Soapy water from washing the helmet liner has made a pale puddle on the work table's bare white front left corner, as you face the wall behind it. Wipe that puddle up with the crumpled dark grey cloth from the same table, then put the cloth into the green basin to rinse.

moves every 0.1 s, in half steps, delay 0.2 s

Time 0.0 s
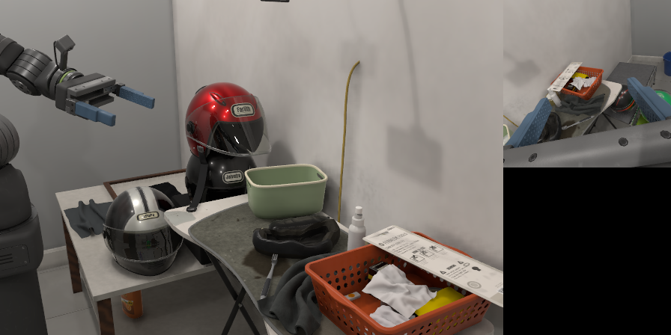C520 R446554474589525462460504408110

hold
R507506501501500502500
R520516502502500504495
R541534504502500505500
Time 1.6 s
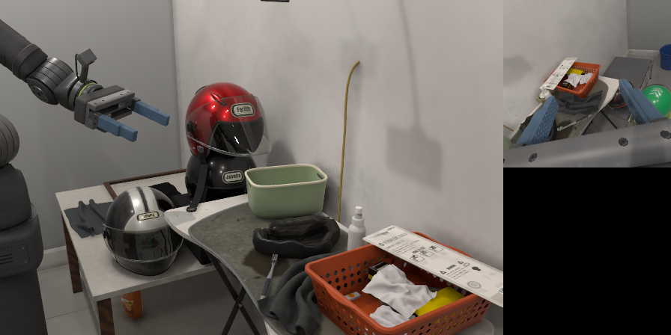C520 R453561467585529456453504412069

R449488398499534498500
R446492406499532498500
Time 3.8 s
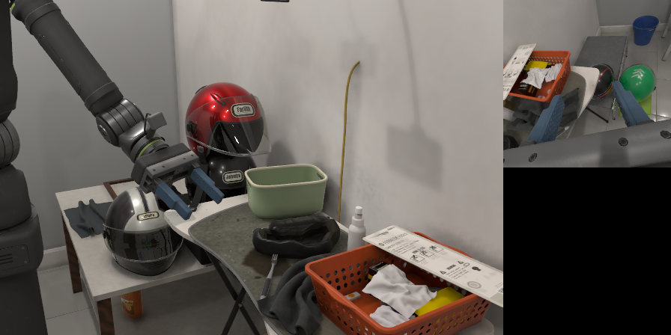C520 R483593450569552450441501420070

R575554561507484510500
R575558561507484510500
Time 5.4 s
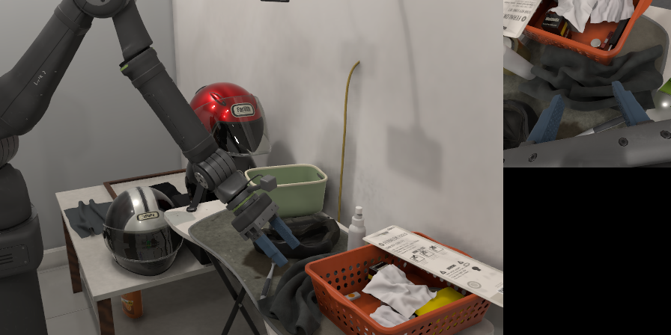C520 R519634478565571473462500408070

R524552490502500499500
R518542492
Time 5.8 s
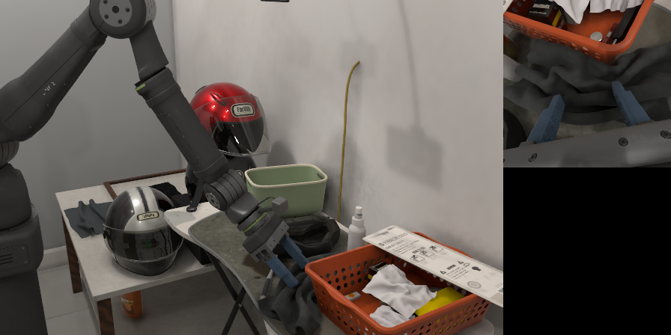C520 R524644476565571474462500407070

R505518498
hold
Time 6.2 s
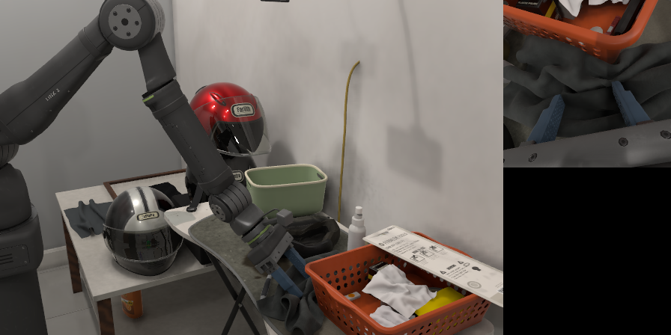C520 R526648475565571473462500407070

R500502500500500500490
R500500500500500500490
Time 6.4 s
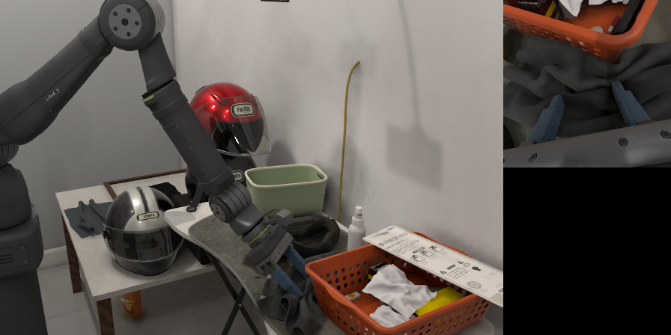C520 R526648475565571473462500407070

hold
R501500502500500500490
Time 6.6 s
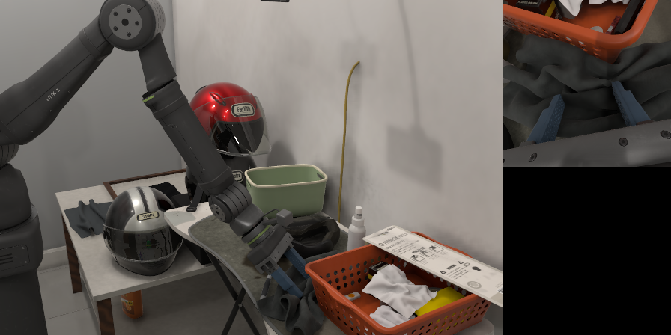C520 R526648475565571473462500407060

R501500502500500500490
R500500500500500500490
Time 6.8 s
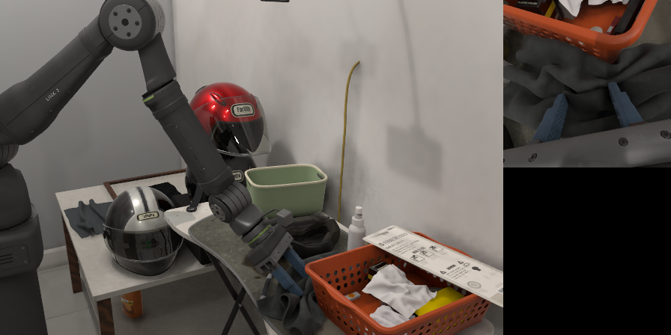C520 R526648475565571473462500408050

R500500500500500500490
R500500500500500500490
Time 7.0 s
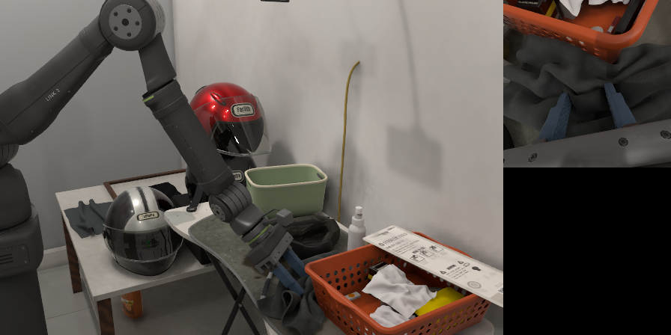C520 R526648475565571473462500408041

R500500500500500500490
R500502500500500500490
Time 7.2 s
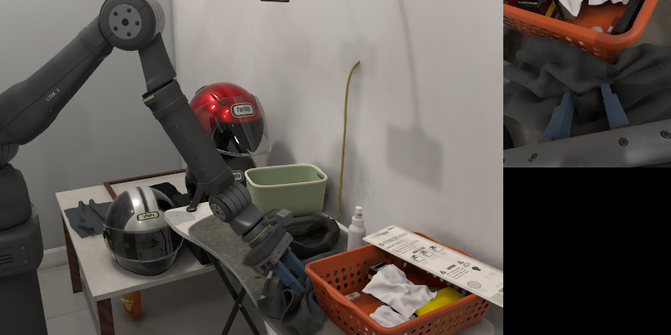C520 R526648475565571473462500408031

R500502500502500499490
R500500500502500499490
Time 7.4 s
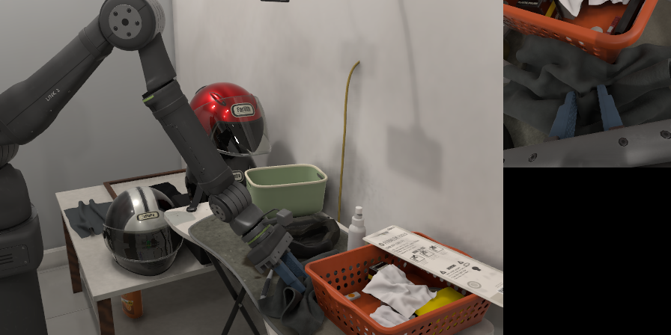C520 R526648475565571473462500408021

R500500500501500502490
R501502502501500502494
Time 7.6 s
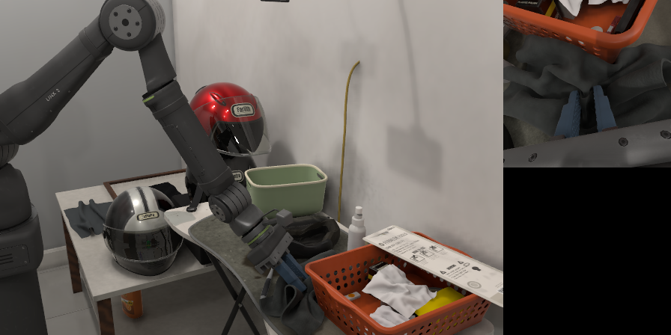C520 R526648475566571473462501408012

R501500502500500500494
R500500500500500500495
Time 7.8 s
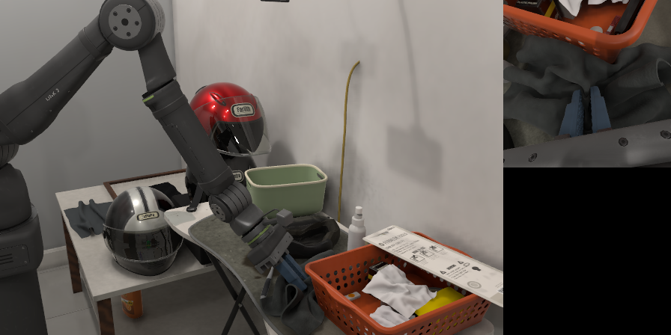C520 R526648475565571474462500408010

R500500500500500500495
R500502500500500500495
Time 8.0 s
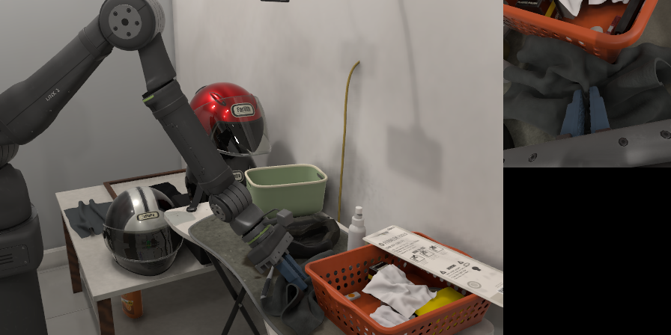C520 R526648475565571473462500408009

hold
hold
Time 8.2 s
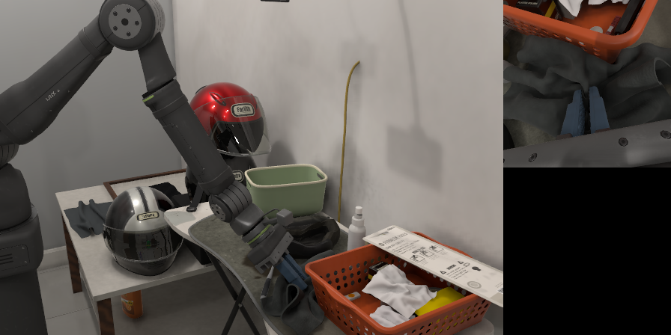C520 R526648475565571473462500408009

hold
R498484501
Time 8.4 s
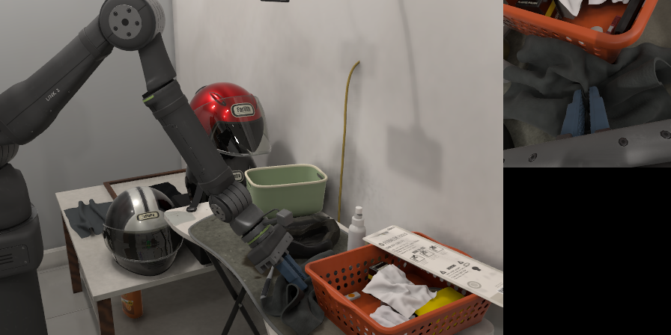C520 R526648475565571473462500408009

R496464500500502500500
R491438500500504500500
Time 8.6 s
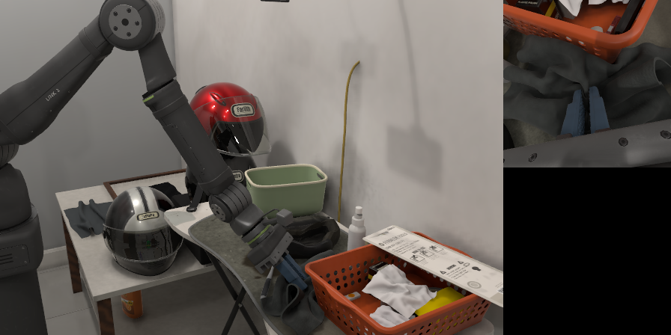C520 R526647475565571473462500408009

R487416499500506500500
R485396500500508500500
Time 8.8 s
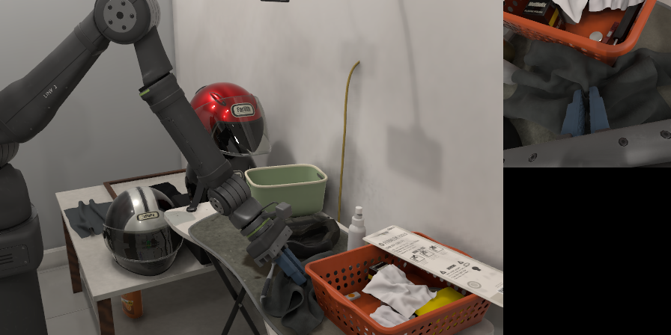C520 R525641475565571473461500408009

R483394501500510500500
R477392508500510500500
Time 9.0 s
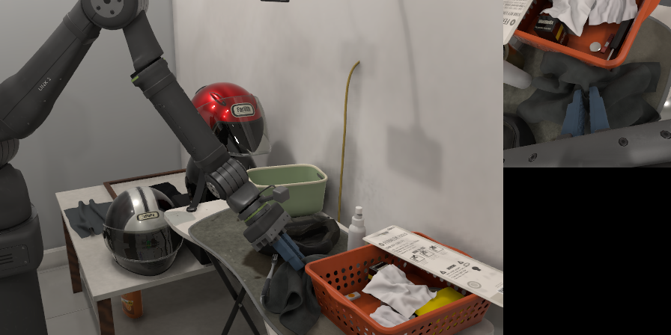C520 R523630475564571471458500409009

R471398519500508500500
R464408538
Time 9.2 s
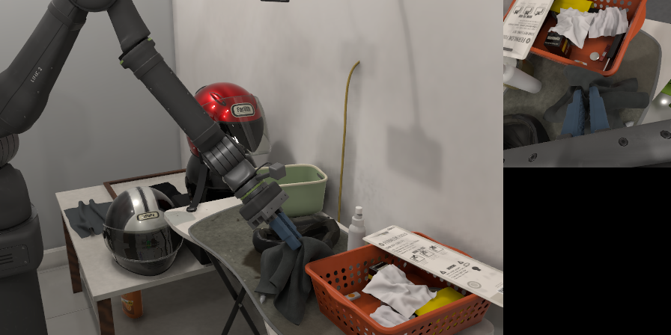C520 R521619476563571469455500411009

R456424554498500501500
R449438573498490501500
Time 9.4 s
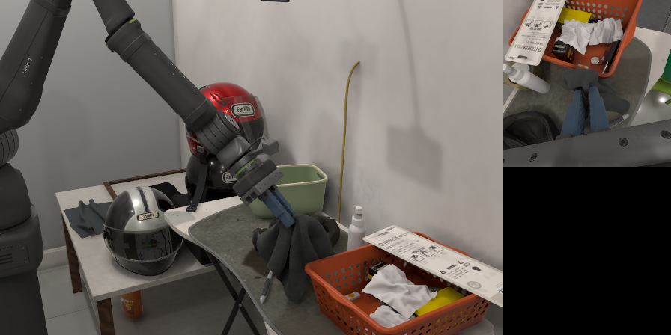C520 R517608480563571468454501411009

R445456583500482500500
R443474590500478500500
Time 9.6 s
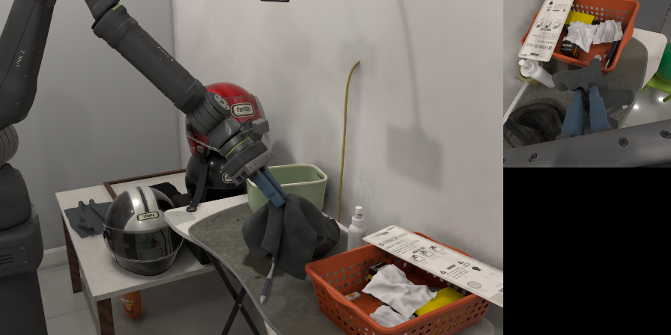C520 R512601487564571469457500410009

R445488594500478500500
R443496595500480500500
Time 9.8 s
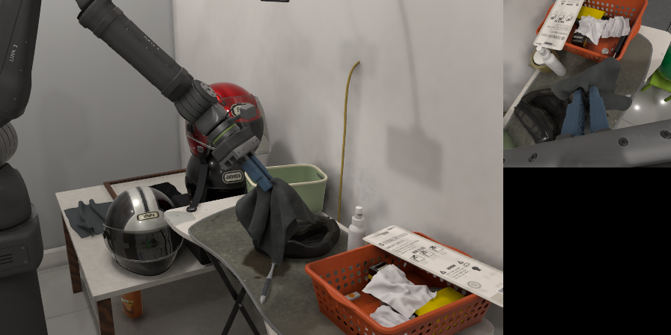C520 R506598497566570474464500407009

R441498596501480502500
R440500596501480502500
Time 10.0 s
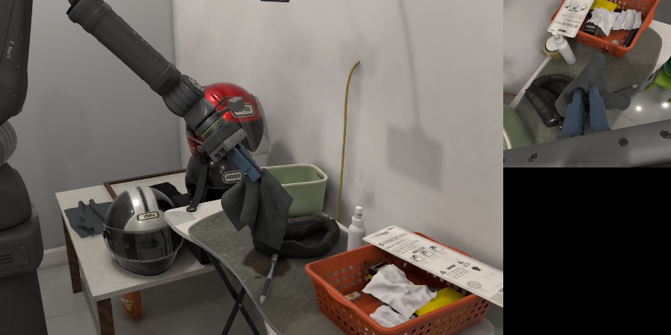C520 R500597507568570479471500404009

R440504592503480501500
R437506591502480499500
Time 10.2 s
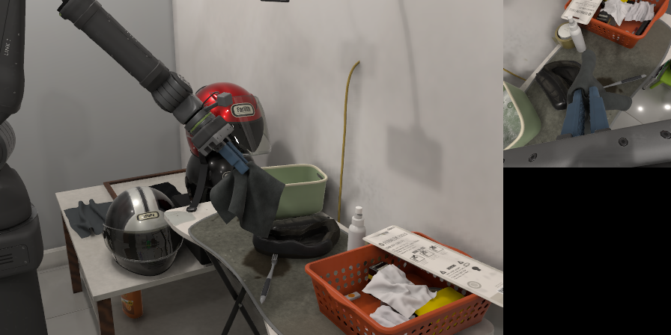C520 R493597518569571484478499403009

R434508588501478502500
R430510590499476503500
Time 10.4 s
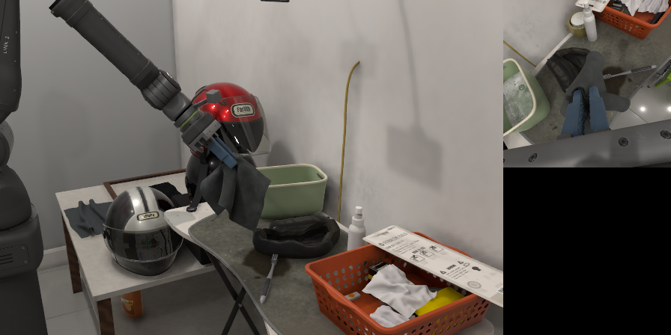C520 R486598527570571489484500401009

R427512587500474504500
R426516585500474504500
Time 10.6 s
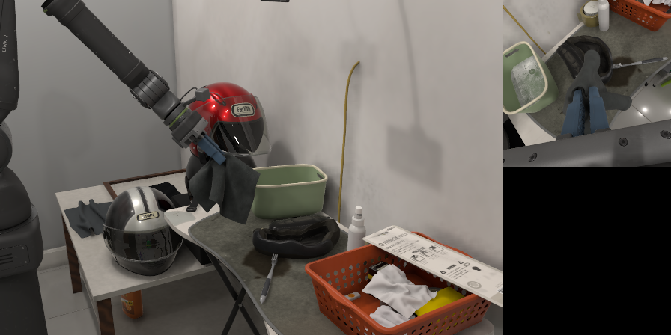C520 R479599537570571494493499400009

R424518581502474504500
R423522579502474504500
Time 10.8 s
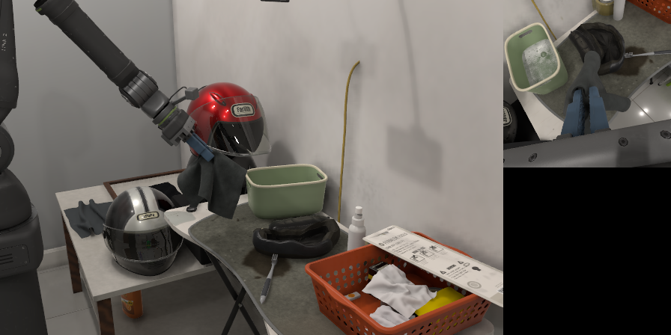C520 R471600546569572501502499400009

R421526578501474506500
R425538574501474506500
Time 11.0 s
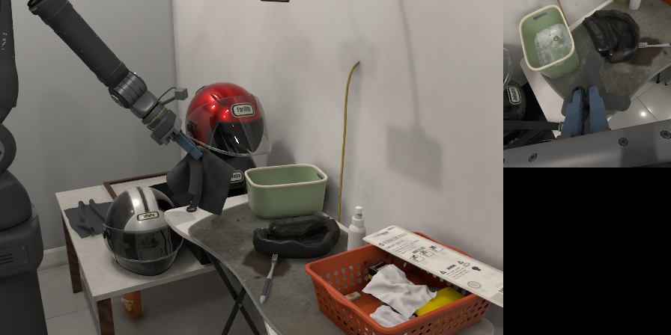C520 R462602554568573507511500401009

R430552570500474504500
R442568558499480503500
